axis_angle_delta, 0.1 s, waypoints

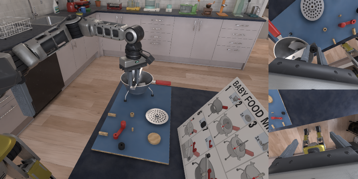R 331 -80 1222, 0 0 -100, 0 -100 0, 110. L 461 398 1050, 0 0 -100, -70 -71 0, 24. Base. Camera 574 -219 1438, -14 81 -57, 98 18 2

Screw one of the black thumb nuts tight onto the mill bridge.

left position: 0.0 0.0 -0.5; gripper: 0.0
base: 0.0 0.0 0.0
